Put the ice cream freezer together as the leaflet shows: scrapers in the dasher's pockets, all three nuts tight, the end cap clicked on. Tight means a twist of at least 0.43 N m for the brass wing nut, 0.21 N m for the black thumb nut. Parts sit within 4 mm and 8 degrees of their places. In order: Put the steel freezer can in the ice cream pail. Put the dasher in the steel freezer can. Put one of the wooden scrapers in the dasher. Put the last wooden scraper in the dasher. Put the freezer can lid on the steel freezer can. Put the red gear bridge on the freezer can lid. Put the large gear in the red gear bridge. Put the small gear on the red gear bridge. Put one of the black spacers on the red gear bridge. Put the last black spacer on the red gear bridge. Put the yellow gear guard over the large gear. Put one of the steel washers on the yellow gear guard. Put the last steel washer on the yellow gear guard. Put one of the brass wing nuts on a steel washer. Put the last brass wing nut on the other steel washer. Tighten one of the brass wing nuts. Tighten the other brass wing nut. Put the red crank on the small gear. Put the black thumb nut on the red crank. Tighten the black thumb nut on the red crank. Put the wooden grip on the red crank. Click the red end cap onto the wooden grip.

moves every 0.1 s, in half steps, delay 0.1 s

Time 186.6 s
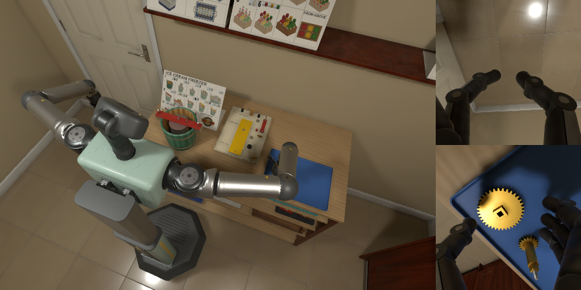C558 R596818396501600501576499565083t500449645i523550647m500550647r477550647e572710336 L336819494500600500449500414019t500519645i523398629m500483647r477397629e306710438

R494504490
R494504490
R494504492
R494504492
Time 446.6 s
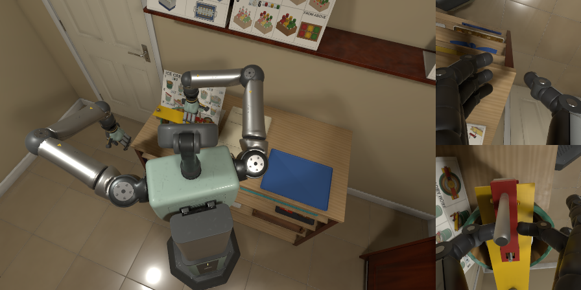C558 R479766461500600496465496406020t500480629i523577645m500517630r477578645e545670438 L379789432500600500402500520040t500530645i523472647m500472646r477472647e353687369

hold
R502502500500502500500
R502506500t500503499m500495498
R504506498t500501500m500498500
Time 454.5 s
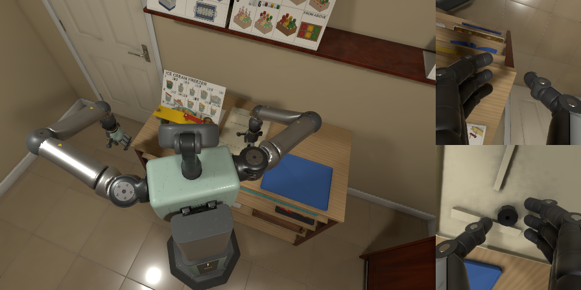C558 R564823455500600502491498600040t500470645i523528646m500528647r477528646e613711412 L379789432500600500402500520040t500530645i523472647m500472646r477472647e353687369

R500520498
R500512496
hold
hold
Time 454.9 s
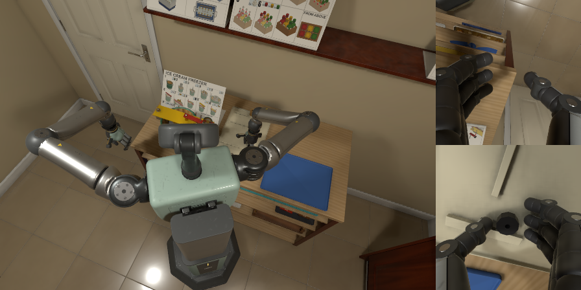C558 R564826455500600502491498600040t500471645i523528646m500528647r477528646e611712414 L379789432500600500402500520040t500530645i523472647m500472646r477472647e353687369

hold
R502498498t500503500i500497500m500497500r500497500
Rt500507500i500493500m500493500r500493500
Rt500510500i500490500m500490500r500490500
Rt500502500i500499500m500499500r500499500
Rt500505499i500498500m500497500r500498500
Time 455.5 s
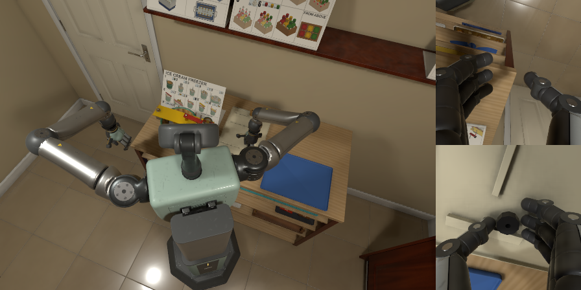C558 R564826455500600502491498600027t500477645i523521646m500521647r477521646e612712413 L379789432500600500402500520040t500530645i523472647m500472646r477472647e353687369

Rt500507498i500498499m500496499r500498499
R498494500t500508498i500496499r500496499
R490470506500498500500i500496499
R476444512500494500500m500494499r500497500
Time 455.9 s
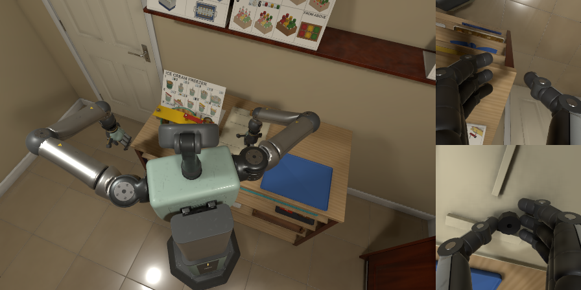C558 R564825455500600502491498600025t500480644i523519646m500522647r477519646e612712413 L379789432500600500402500520040t500530645i523472647m500472646r477472647e353687369

R458430521500490500500i500498500m500492498
R440422531500486500500e466466538
R428422535500486500500t500505499r500499500
R426424535500486498500i500499500
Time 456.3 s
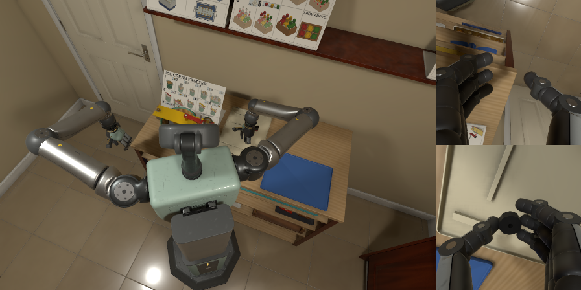C558 R554809461499600503483497598024t500480644i523517646m500523647r477517646e606705420 L379789432500600500402500520040t500530645i523472647m500472646r477472647e353687369

R424426535500484500500
R422428533500486500500e441462547
R420430531500486500500e429446547
R418432531500484500500e419432543
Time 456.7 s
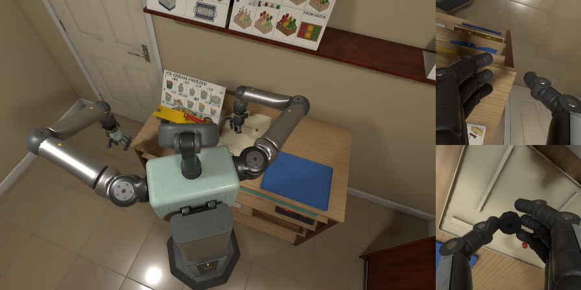C558 R537794469499600503472497596024t500481644i523517646m500523647r477517646e593696430 L379789432500600500402500520040t500530645i523472647m500472646r477472647e353687369

R418432531500486500500i500499500m500491498r500499500e420436535
R420432527500486500500e422450529
R418432525500484500500e420450523
R418434523500484500500e414446517
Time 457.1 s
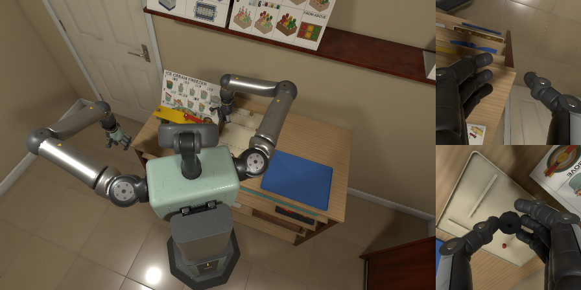C558 R519779475499600502461497592024t500480645i523516646m500522647r477516646e576683436 L379789432500600500402500520040t500530645i523472647m500472646r477472647e353687369

R418432519500486502500e416452513
R416430513500486502500e414450505
R418432505500486500500e412448497
R416434495500486500500e414456495
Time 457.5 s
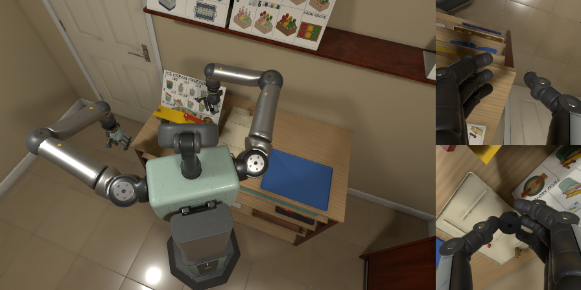C558 R500764480499600502451498587024t500480645i523516645m500522647r477516646e558671437 L379789432500600500402500520040t500530645i523472647m500472646r477472647e353687369

R412442481500484500500
R412452469500484502500e424468489
R417468455502486502500e432468483
R429484449502488500500e444480487
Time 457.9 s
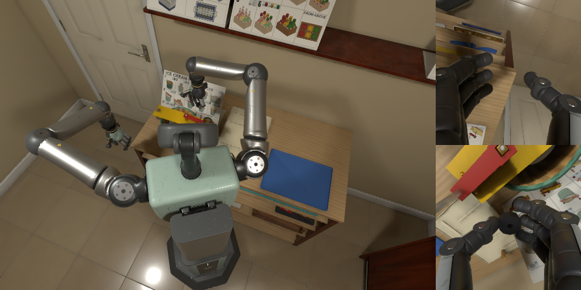C558 R480752475498600502441497581024t500480645i523516645m500522647r477516646e542663434 L379790432500600500402500520040t500530645i523472647m500472646r477472647e353687369

R456496461500492500500
R480500478
R496502492500498502500
R502500498
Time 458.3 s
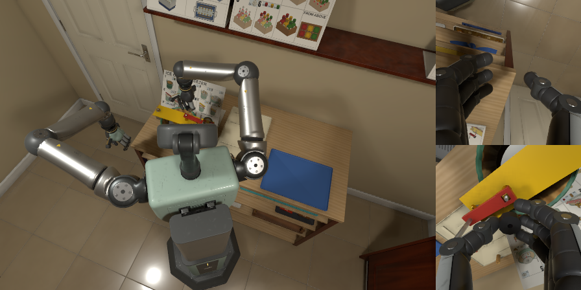C558 R471752468499600502437497578024t500480645i523516645m500522647r477516646e538662433 L379789431500600500402500520040t500530645i523472647m500472646r477472647e353687369

hold
R502498496
hold
hold
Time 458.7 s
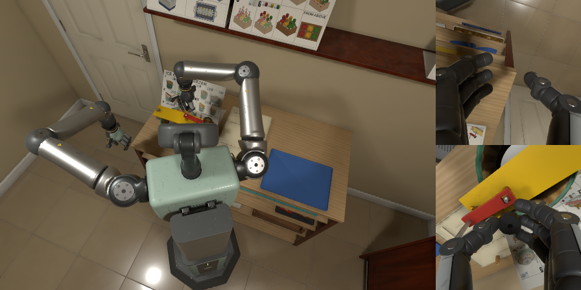C558 R471752468498600502437497577024t500480645i523516645m500522647r477516646e538662433 L379789432500600500402500520040t500530645i523472647m500472646r477472647e353687369

Rt500506498m500490497r500499500
R506500498
hold
hold
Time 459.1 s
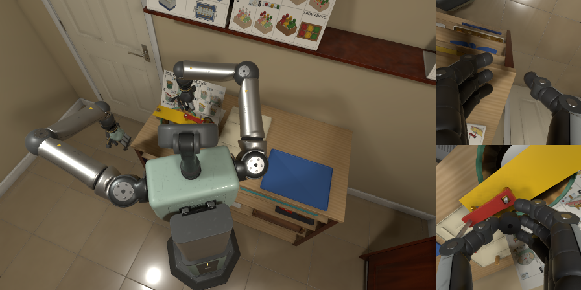C558 R471752468498600502437497577024t500480645i523516645m500522647r477515646e539663433 L379789432500600500402500520040t500530645i523472647m500472646r477472647e353687369

R504498498
hold
R496506490
R484522476502500500500
R482524476
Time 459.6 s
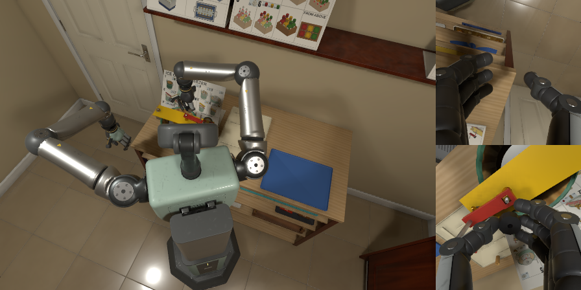C558 R470753467498600503437497577024t500480645i523516645m500522647r477515646e537664434 L379789432500600500402500520040t500530645i523472647m500472646r477472647e353687369

R492510488
hold
hold
hold
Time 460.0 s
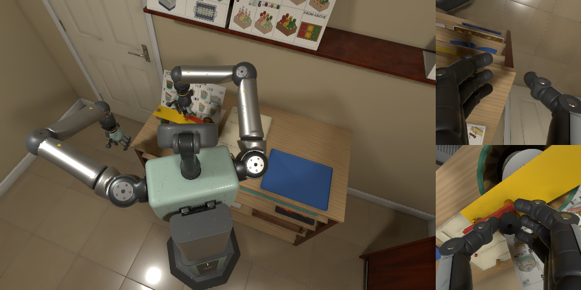C558 R468756465498600503437496577024t500480645i523516645m500522647r477515646e537664434 L379790432500600500402500520040t500530645i523472647m500472646r477472647e353687369

hold
R502500496
R502504496
R502508498
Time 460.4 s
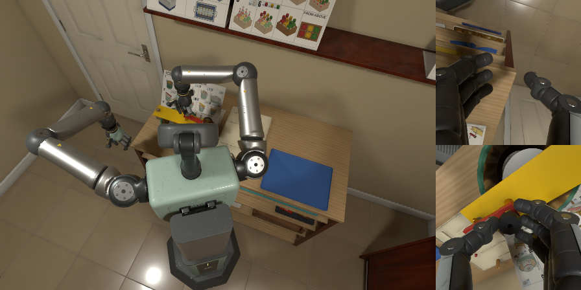C558 R468756464498600503437496577024t500480645i523516645m500522647r477515646e537665434 L379789432500600500402500520040t500530645i523472647m500472646r477472647e353687369

R504508500
R504508498
R504508498
R502508498
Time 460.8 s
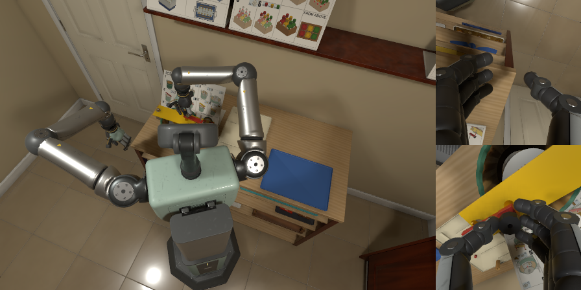C558 R468758465498600503437496577024t500481645i523516645m500522647r477515646e537666435 L379789432500600500402500520040t500530645i523472647m500472646r477472647e353687369

hold
R502500496
R504498498
hold
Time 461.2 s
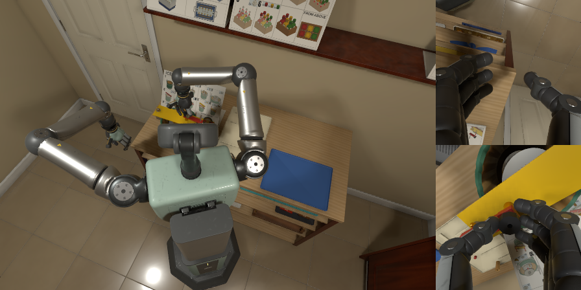C558 R468759465498600503437496577024t500480645i523516645m500522647r477515646e537666435 L379789432500600500402500520040t500530645i523472647m500472646r477472647e353687369

hold
R502498496
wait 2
Rt500505499m500492498
Rt500502500m500497499
Rt500499500m500501500
Ri500501500r500501500
Ri500502500m500501500r500502500
Rt500499500
Rt500497500i500504500m500502500r500504500
Rt500493500i500507501m500506500r500508501
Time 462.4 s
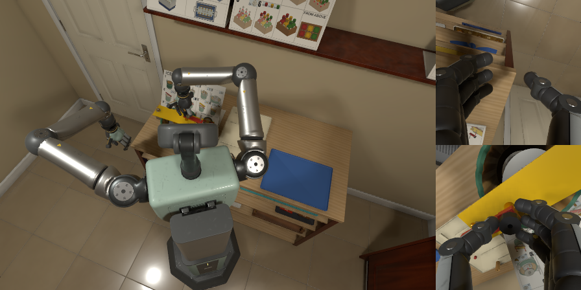C558 R468759464498600503437496577027t500479645i523517646m500524647r477517646e537666435 L379789432500600500402500520040t500530645i523472647m500472646r477472647e353687369

Rt500492500i500509501r500510501
Ri500508501m500503499
Rm500500499r500505500
Rr500503500
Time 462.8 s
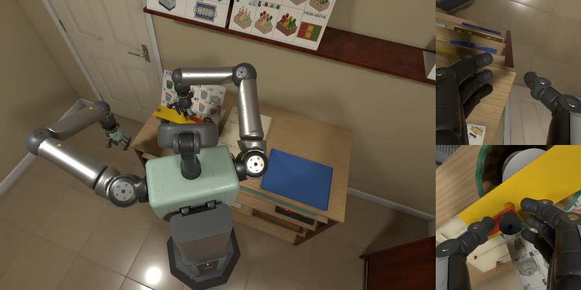C558 R468759464498600503437496577039t500472645i523526646m500529647r477526647e536666435 L379789432500600500402500520040t500530645i523472647m500472646r477472647e353687369

hold
hold
R504474498
R504456498
R502466498
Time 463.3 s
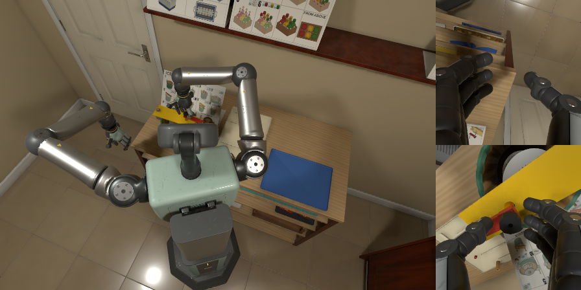C558 R468756465498600503437496577040t500471645i523527647m500528647r477528647e537664434 L379790432500600500402500520040t500530645i523472647m500472646r477472647e353687369

hold
R502498498
hold
hold
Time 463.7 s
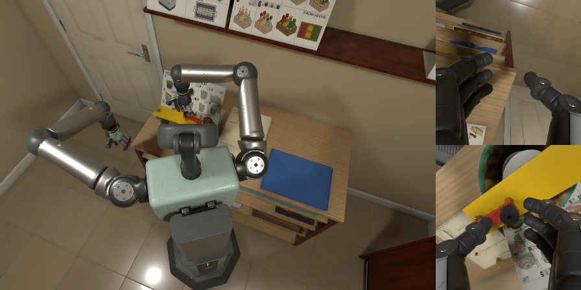C558 R468753464498600503437496577040t500471645i523527647m500528647r477528647e537664434 L379789432500600500402500520040t500530645i523472647m500472646r477472647e353687369

R504498498
hold
R506498498
hold
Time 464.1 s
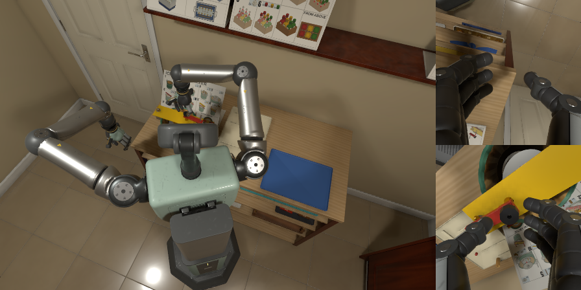C558 R468753464498600503437496577040t500471645i523527647m500528647r477528647e537664434 L379789432500600500402500520040t500530645i523472647m500472646r477472647e353687369

hold
hold
R502498498t500497501i500505501m500502501r500504501
Rt500486504i500517502m500513503r500517502
Rt500474504i500543500m500530503r500543500
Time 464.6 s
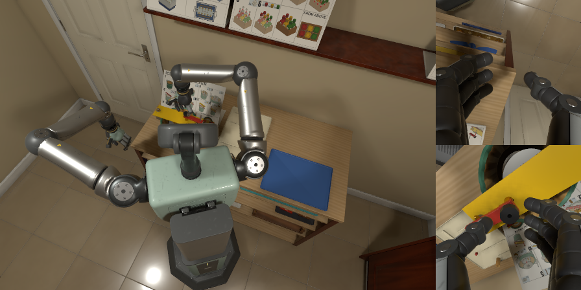C558 R468753465498600503437496577046t500468646i523532648m500531648r477532648e537664434 L379789432500600500402500520040t500530645i523472647m500472646r477472647e353687369

Rt500463501i500565485m500539500r500565485
Rt500466497i500556481m500534497r500556481
Rt500476496r500530487
Rt500486496i500515490r500514490
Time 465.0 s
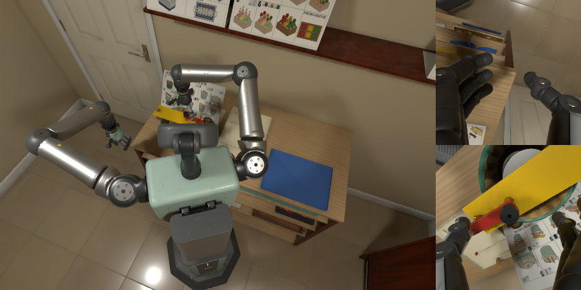C558 R468753465498600503437496577122t500432647i523596634m500571648r477596634e537664434 L379789432500600500402500520040t500530645i523472647m500472646r477472647e353687369

Ri500507495r500506495
Ri500503498
R506496492502492496500t500506499i500501499m500497499
R510492482506476492500t500510500m500493500
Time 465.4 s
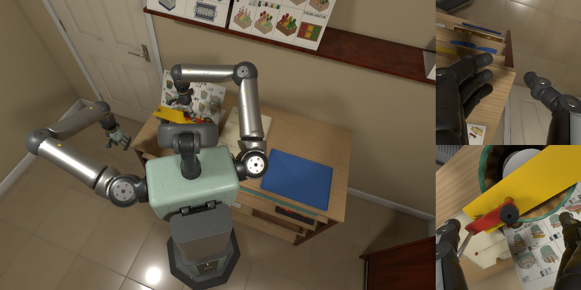C558 R468753464499600504435497576126t500427645i523602629m500573647r477598633e536663433 L379789432500600500402500520040t500530645i523472647m500472646r477472647e353687369

R512486472510464492500t500512500m500491500r500505496
R516484466514456490500t500509500m500490500
R520482466516452490500t500507500m500490500e504464476 L518488504500492500500t500499500i500501500m500501500r500501500
R524482466516450490500t500506499m500489499e510464474 L542474513500478500500
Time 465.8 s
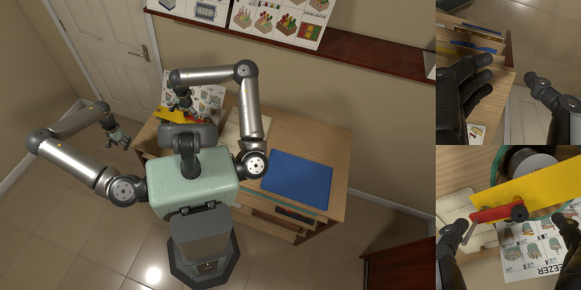C558 R471750458504599514414496551103t500439646i523603629m500561647r477601631e537656429 L380789432500600500402500518040t500529645i523472646m500472646r477472646e353686370

R528482468516450492500t500505499m500489499e520468476 L566462523500466500500
R532480470516448492500t500505500m500489500e530470476 L586454529500458500500
R536480478518448494500t500506500m500489499e540474478 L594452531500454498500
R540484485518448498500t500507500m500489494e556482481 L596454529500452498500
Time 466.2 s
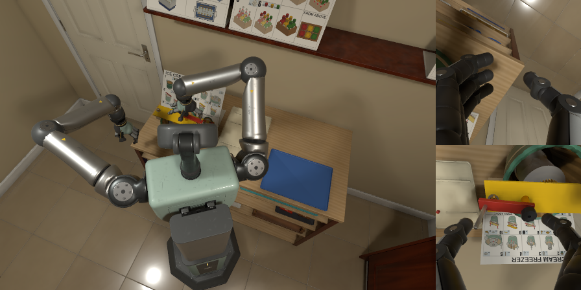C558 R476746453503596527402498518088t500444645i523603629m500549646r477602630e542651425 L394781437500600500400500492038t500529645i523473646m500473646r477473646e358683376

R542492493518448500500t500508500m500488490e570492487 L594454527500450498500
R542500501518448502500t500509498m500489486e576504493 L594454527500452498500e555470549
R542506505520448504500t500509495m500490489 L594452529500452498500e565460549
R540514507520448506500t500509493m500495494 L594450531500452500500e569462545
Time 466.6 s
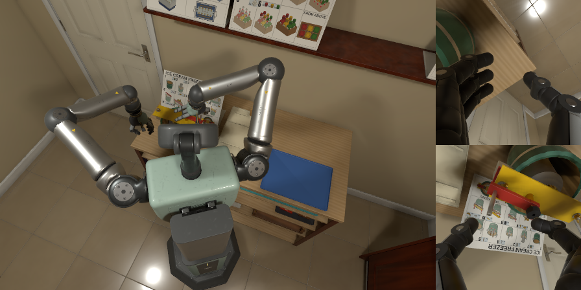C558 R485745453487591540404498473060t500454644i523603629m500532633r477602630e562649421 L417770444501600500412501453038t500529645i523473646m500473646r477473646e372675389

R536524508518448506500t500508490m500496498 L594450531500452500500e575460541
R530532508516448508500t500509488m500497500 L592448533502452498500e574464537
R524536506516448510500t500510490 L590446533502452498500e576464533
R518538502516448512500t500507496m500499500e612606499 L586450533500452498500e582468531
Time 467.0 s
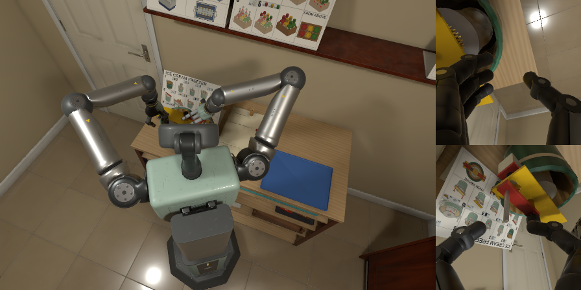C558 R491752455465584542422499438044t500466631i523603629m500528631r477602630e584662421 L437759452501600501435502424038t500529645i523473646m500473646r477473646e388667397

R514540500514448514500t500498504i500498502m500495498r500499500e612624491 L586456535500452498500e586478531
R512540500512450514500t500495504i500500501m500499500r500501499e600620477 L592462537502452498500e594480527
R510534502510456514500t500499498e578604471 L592474533502454500500e594490527
R508530502508460512500t500504496e556582471 L586490527502456500500e588508531
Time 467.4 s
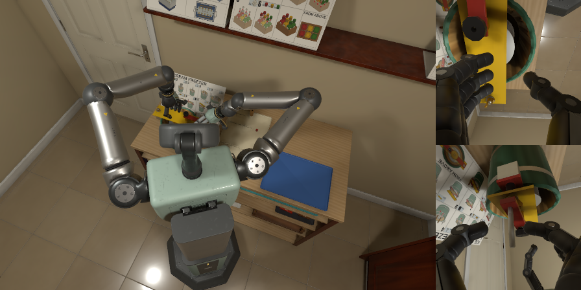C558 R494761455443575533449499414043t500465632i523603629m500526631r477600632e606687416 L458751460500600502467502406038t500529645i523473646m500473646r477473646e408662403

R504522502506470510500m500501500 L566502519502466498500
R498514500504480508500i500501499 L538506510500478498500
R496506496504490504500 L514504502500490498500
R498502496502496500500t500502500i500502498
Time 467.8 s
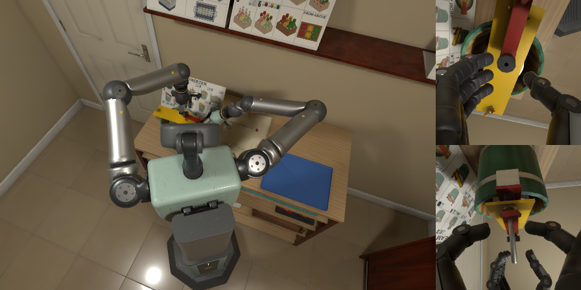C558 R495764456434571526464500407040t500470629i523601631m500527631r477601631e611694413 L468752464500600502484502401038t500529645i523473646m500473646r477473646e418665407

L498498496502500500500
L500498496
R500498498i500503497
hold
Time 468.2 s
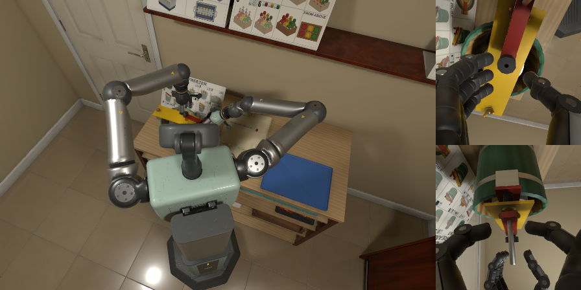C558 R495764456434571525464501407039t500471629i523600631m500527631r477601631e611694413 L468752463500600503484503401038t500529645i523473646m500473646r477473646e418665407

hold
R492498496 L494498496
L494498496
R494498496
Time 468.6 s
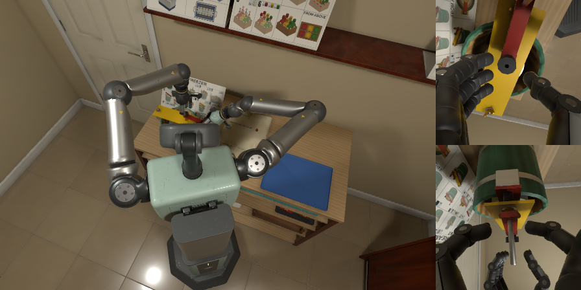C558 R494764456434571525464500407038t500471629i523601631m500527631r477601631e610694413 L468752464500600503484503401038t500529645i523473646m500473646r477473646e417665407

hold
hold
R488508500 L500512500
R474516504 L502526504
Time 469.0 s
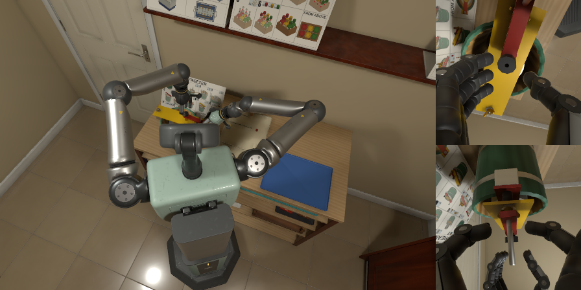C558 R493765456434571525464500407038t500471629i523601631m500527631r477601631e609694415 L468753464500600503484503401038t500529645i523473646m500473646r477473646e418666407

R472520506500500500500r500502498 L500534504
R476518506 L498532500t500498500i500501500m500501500r500501500
R488510502 L498518496t500495500i500505500m500505500r500505500
Rr500503497
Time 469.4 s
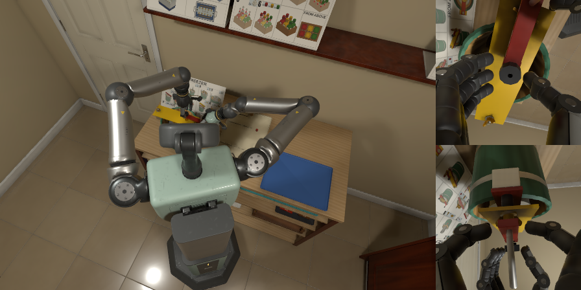C558 R488769458434571525464500407038t500471629i523601631m500527631r477600631e605694419 L468760465500600502484502401036t500527645i523474646m500474646r477474646e418669409

R500498494 Lt500495500i500505500m500505500r500505500
Lt500495500i500505500m500505500r500505500
Lt500498500i500501500m500501500r500501500
Lt500495499i500502500m500502500r500502500
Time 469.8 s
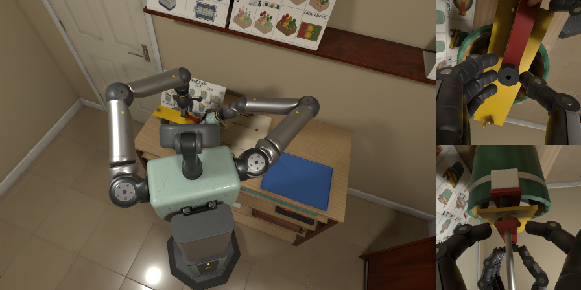C558 R488769457434571525464500407038t500471629i523601631m500527631r477601631e605694419 L469759464500600503484503401026t500523645i523479646m500479647r477479646e418669409

Lt500492497i500503499m500504499r500503499
Rt500502500i500502498m500498500r500502498 L498500498500508500500t500490497i500504499r500504499
R500496500500494500500t500505500m500495500 L498500496500546500500t500491497i500504499m500506498r500504499e508488496
R502496506500490500500 L498498496500586500500i500503499m500507498r500503499
